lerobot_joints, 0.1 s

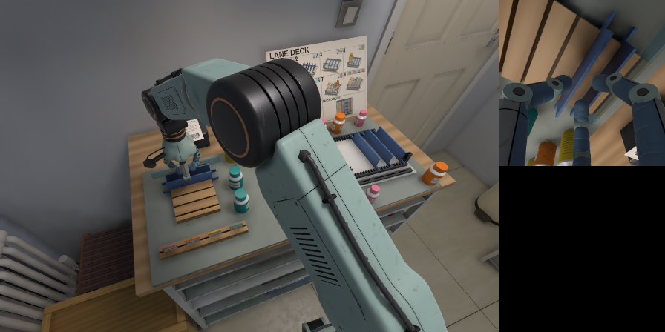R joints -21 40 74 -3 58 22, 550 214 941, 0 0 -100, 100 1 0, 27, tips 0 -21 147, 19 11 146, -19 10 146. Torso joints 272. Base. Head -19 50. Camera 46 185 1518, 61 -21 -76, -32 -95 0
{"j1.pos": -20.9, "j2.pos": 39.9, "j3.pos": 74.3, "j4.pos": -3.3, "j5.pos": 58.4, "j6.pos": 22.1, "grip.pos": 19, "thumb_x.pos": 0.0, "thumb_y.pos": -21.3, "thumb_z.pos": 146.6, "index_x.pos": 18.6, "index_y.pos": 10.8, "index_z.pos": 146.5, "middle_x.pos": -18.7, "middle_y.pos": 10.3, "middle_z.pos": 146.3, "t1.pos": 272.4, "forward.pos": 0.0, "left.pos": 0.0, "turn_left.pos": 0.0, "pan.pos": -18.9, "tilt.pos": 49.6}

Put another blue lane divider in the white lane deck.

{"j1.pos": -20.7, "j2.pos": 40.7, "j3.pos": 74.5, "j4.pos": -3.2, "j5.pos": 57.4, "j6.pos": 22.0, "grip.pos": 19, "thumb_x.pos": 0.0, "thumb_y.pos": -21.4, "thumb_z.pos": 146.6, "index_x.pos": 18.6, "index_y.pos": 10.9, "index_z.pos": 146.4, "middle_x.pos": -18.8, "middle_y.pos": 10.3, "middle_z.pos": 146.2, "t1.pos": 272.3, "forward.pos": 0.0, "left.pos": -0.1, "turn_left.pos": 0.0, "pan.pos": -18.9, "tilt.pos": 49.6}
